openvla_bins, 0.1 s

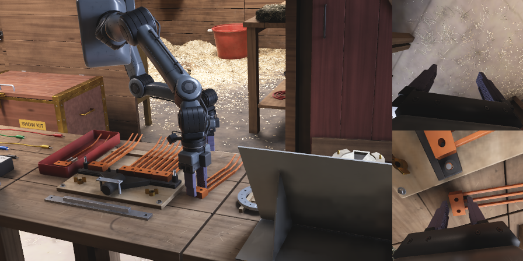R 2 164 1522, 6 93 35, 55 -33 77, 44. L 57 59 2290, 6 93 35, -11 -34 93, 94. Base. Camera 1561, -6 -93 -35

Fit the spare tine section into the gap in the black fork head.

128 128 128 128 128 128 11 128 128 128 128 128 128 255 128 128 128
